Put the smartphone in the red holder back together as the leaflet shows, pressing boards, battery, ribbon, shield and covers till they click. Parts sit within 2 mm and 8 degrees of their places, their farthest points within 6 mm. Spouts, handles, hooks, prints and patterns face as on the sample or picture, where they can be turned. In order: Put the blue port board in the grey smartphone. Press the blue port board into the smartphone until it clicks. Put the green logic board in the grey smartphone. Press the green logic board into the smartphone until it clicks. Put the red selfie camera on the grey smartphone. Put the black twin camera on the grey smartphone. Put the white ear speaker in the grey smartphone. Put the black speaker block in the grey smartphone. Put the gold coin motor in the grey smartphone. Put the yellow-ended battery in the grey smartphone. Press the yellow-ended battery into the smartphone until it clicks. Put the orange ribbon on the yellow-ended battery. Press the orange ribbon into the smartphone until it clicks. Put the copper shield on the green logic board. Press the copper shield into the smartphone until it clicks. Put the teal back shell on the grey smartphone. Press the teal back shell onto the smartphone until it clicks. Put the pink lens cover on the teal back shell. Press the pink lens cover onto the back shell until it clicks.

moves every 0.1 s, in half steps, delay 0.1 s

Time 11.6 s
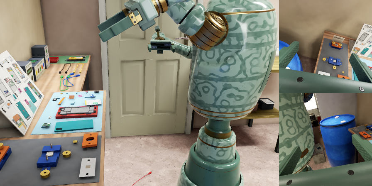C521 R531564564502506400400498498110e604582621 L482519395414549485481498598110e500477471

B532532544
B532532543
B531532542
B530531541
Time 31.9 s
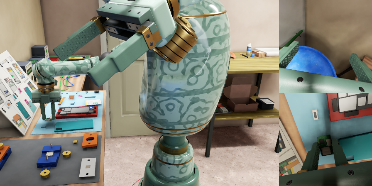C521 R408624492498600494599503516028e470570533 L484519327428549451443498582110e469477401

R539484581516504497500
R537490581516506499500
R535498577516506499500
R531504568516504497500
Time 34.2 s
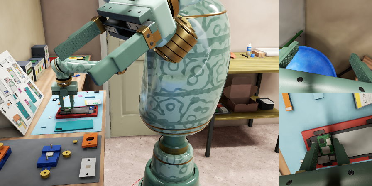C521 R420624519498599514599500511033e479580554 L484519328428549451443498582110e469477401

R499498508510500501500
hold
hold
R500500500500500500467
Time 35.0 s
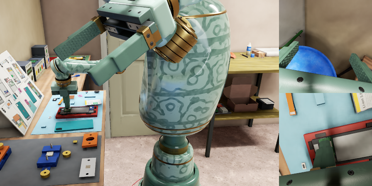C521 R420624520498598520599500511000e478580553 L484519328428549451443498582110e469477401

R502504500
R500512500
R500518500
R500520500
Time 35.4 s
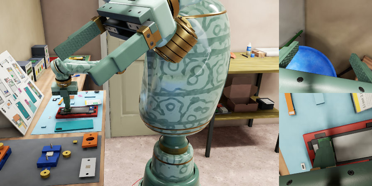C521 R420625520498598520599500511000e479580553 L484519328428549451443498582110e469477401

hold
R502520502
hold
hold
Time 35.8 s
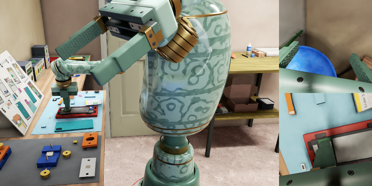C521 R420625520497598520599500511000e479580553 L484519328428549451443498582110e469477401

R502502502
R504486506
R504476528496502500500
R508474555492502499500
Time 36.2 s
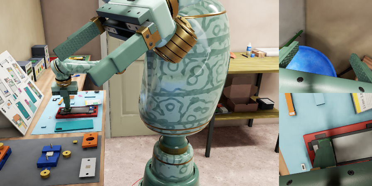C521 R420623522498598519599500511000e479580555 L483519327428550451443498582110e469477401

R514480581490500499500
R515486599488500499500e537502575
R515494605486500497500e543502575
R515496607486502497521e543498571
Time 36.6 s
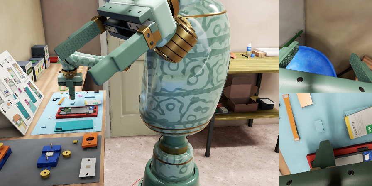C521 R423620539499599511599500510000e484580566 L484518328428549451443498582110e469477401

R517500605486502497500e544496565
R517504605486500499500
R517510605486500499500
R515512605486502497500
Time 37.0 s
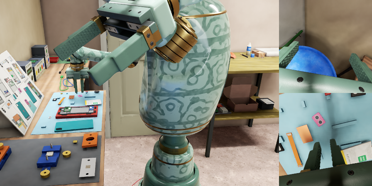C521 R426621564500600499600500510021e496579583 L484519328428549451443498582110e469477401

R513516597488502497500
R512518585490500499500e525496522
R511518567492500499500
R507516547494500500500
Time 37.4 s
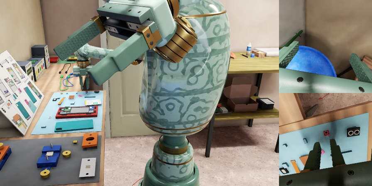C521 R429625582501600490600500509021e501577589 L484518328428549451443498582110e469477401

R504510524
hold
hold
hold
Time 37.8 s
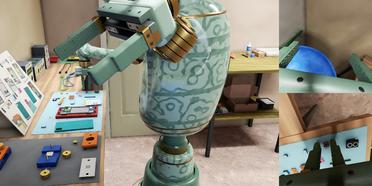C521 R430626586501599489600500509021e501577590 L484519328428549451443498582110e469477401

R500500500
R500502500
R500512500
R500520500500498500500
R500518500
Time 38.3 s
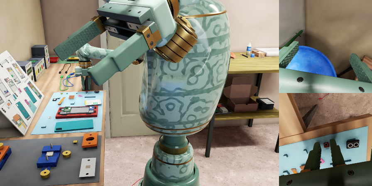C521 R430627586501599489600500509021e501577589 L484519328428549451443498582110e469477401

R500508500
hold
hold
R500500500500500500488
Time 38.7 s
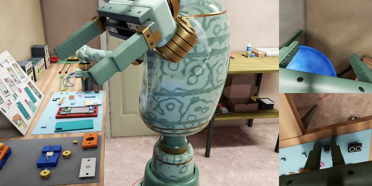C521 R430630586502599489599500510021e501578588 L484519328428549451443498582110e469477401

hold
R500500500500500500496
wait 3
R500490500
R500480496500498502500
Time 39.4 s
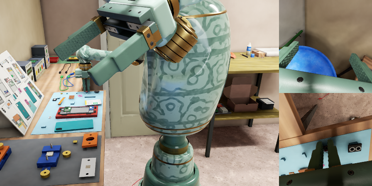C521 R430630586502599489599499510011e501578588 L484519328428549451443498582110e469477401

R495476482506488502500
R492480463512478501500
R489482451516470503500
R488486447516466505500
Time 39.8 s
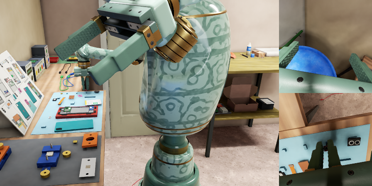C521 R429625582501600494598500518011e500577588 L484518328428549451443498582110e469477401

R486488447516466505500
R488488447516466505500e484512473
R488490445514466507500
R488492445513466509500
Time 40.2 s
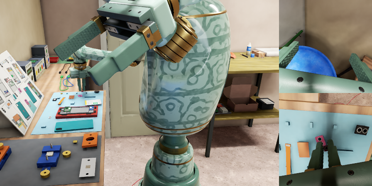C521 R426623571498600506591500542011e497579584 L484519328428549451443498582110e469477401

R488492445513466509500
R488492447513466511500
R488494447513466511500
R490494445511466511500
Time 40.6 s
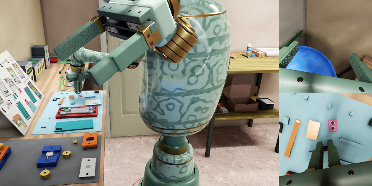C521 R422621558487598515575500566011e494582578 L484519328428549451443498582110e469477401

R490494443511466513500
R490496445509468515500
R490498445509466515500
R488498445507466515500
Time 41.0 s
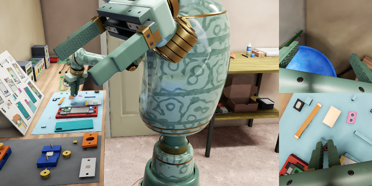C521 R420620546474595518557500582011e494583575 L484519328428549451443498582110e469477401

R488498445507466515500
R490498445507466517500
R492500445505466516500
R492502445505466516500
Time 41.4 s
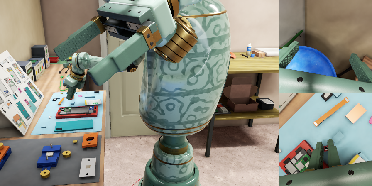C521 R417620534459590515534500594011e493584574 L484519328428549451443498582110e469477401

R490502445503466516500
R490502445501466516500
R492504445501466516500
R492506447501466518500
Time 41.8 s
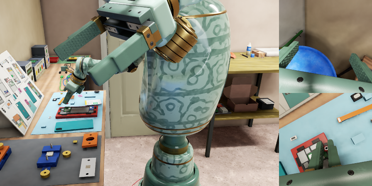C521 R415620524448585507513500599011e493584573 L484519328428549451443498582110e469477401

R493508453499470516500
R495508462497474512500
R498506478
R498502494500496502500
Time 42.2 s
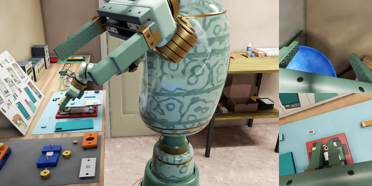C521 R413622514438579494491500600011e493583574 L484519328428549451443498582110e469477401

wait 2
R502500500500500500500
hold
R500502500
R498506500
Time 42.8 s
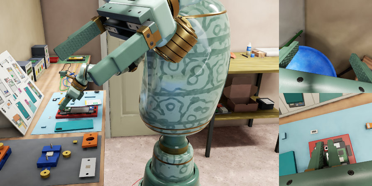C521 R413622513438578493489500599011e493583574 L484519328428549451443498582110e469477401

R498508500
R498506500
R500504498500500502510
R500500500500500502505
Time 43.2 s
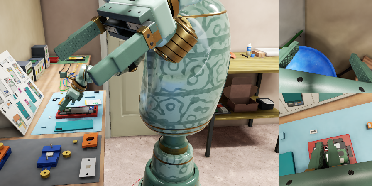C521 R413624513438578493489500599011e493584573 L484519328428549451443498582110e469477401

hold
hold
R500500500
hold
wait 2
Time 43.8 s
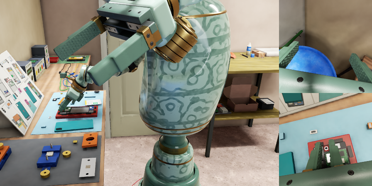C521 R413624513437578493489500599016e493584573 L484519328428549451443498582110e469477401

R502490500
R504480504
R510476525500500498500
R521482550500502496500e521490540
R533486574500504494500e536484559
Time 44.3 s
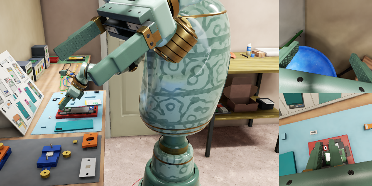C521 R414621515438578493489500599016e493583576 L484519327428549451443498582110e469477401

R538488589500504494500e543474573
R542492595500504494500e547464577
R541496597501504492500e551458576
R541500597501504492500
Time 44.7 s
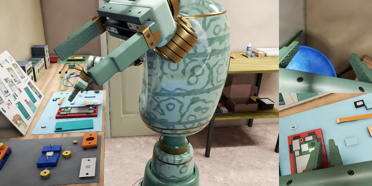C521 R422618535441581495492500600016e505575594 L484519328428549451443498582110e469477401

R541502597501504492513
R542504595500504494500
R542506595500504494500
R542510595501504492500
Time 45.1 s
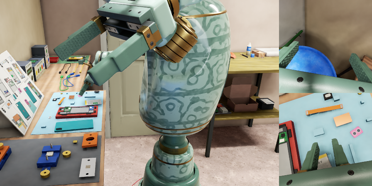C521 R431619555445583497495501600029e517563607 L484519328428549451443498582110e469477401

R540512595501504492500
R536512589500502494500
R533514578500502496500
R526516560500502496500
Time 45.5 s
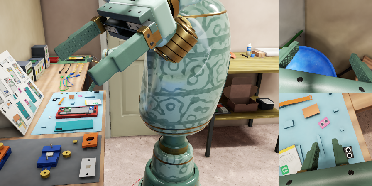C521 R438621573448586498497501600029e524552614 L484519328428549451443498582110e469477401

R519514541500502496500
R510508523
hold
hold
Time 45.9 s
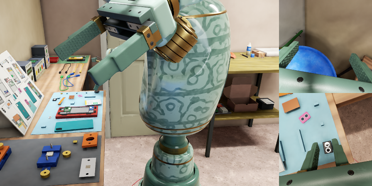C521 R443624582450587498498501600029e527545616 L484519328428549451443498582110e469477401

hold
R500508500
R498518502
R498516502
R500508500
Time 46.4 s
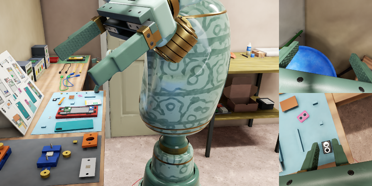C521 R442626583450587499498501600029e527547615 L484519328428549451443498582110e469477401

hold
hold
R500498500500500500486
hold
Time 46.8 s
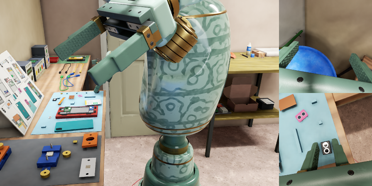C521 R443627583450587499498501600029e527547615 L484519328428549451443498582110e469477401

hold
hold
R500500500500500500494
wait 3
R502490500
R500482496
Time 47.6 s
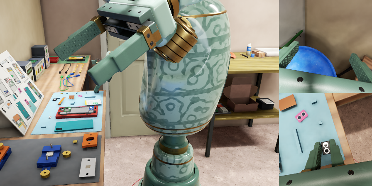C521 R442627583450587499498501600019e527547615 L484519328428549451443498582110e469477401

R492478473
R482480447500498500500
R471480422
R464482405500496500500
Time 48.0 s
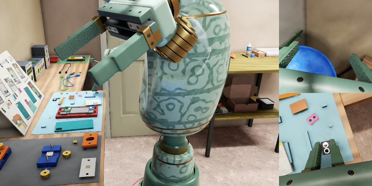C521 R440623575450587498497501600019e525549615 L484519328428549451443498582110e469477401

R463484399
R463488397500496502500
R463490397500496502500
R463494397500496500500
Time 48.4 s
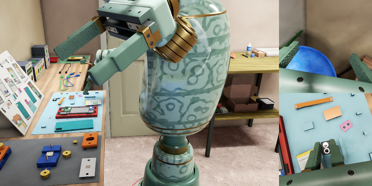C521 R431619551450587497495501600019e511567603 L484519328428549451443498582110e469477401

R465496397500496500500e437558427
R463498399500496500500e439550422
R465502397500496500500e441540418
R465502399500496500500e444532416
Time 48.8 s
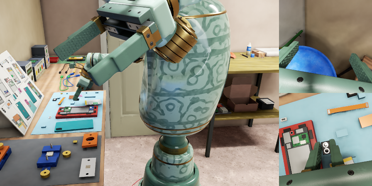C521 R423619529451587496492500600019e497577587 L484518328428549451443498582110e469477401

R468506406500496500500
R470508418
R476510436500498502500
R483510455500498502500
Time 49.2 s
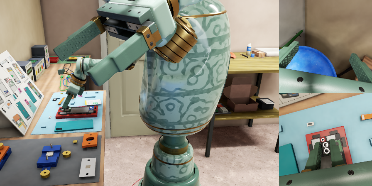C521 R417621513451587495490500599019e490581574 L484519328428549451443498582110e469477401

R494506476
hold
hold
hold
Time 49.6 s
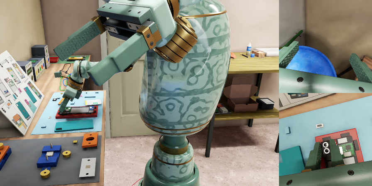C521 R415622509451587495489500599019e487582569 L484519328428549451443498582110e469477401

hold
R500500500
R500502500
R502508500
R502512500
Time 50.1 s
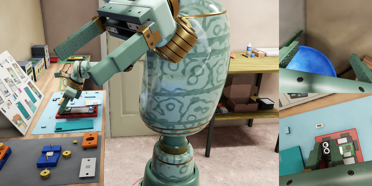C521 R415622509451587495489500599019e487582569 L484519328428549451443498582110e469477401

hold
R500504500500500500510
R502502500500500500505
R502500500
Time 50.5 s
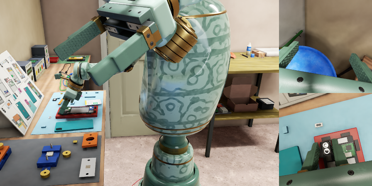C521 R415624509451587495489500599029e487582569 L484519328428549451443498582110e469477401

hold
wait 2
R500490500
R496480500500500500505
R478480495500502500500
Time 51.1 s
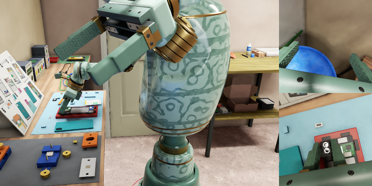C521 R415623509451587495489500599024e487582569 L484519328428549451443498582110e469477401

R459488489500504500500
R445502484500506500500
R443512484500506500500
R455520487500506502500
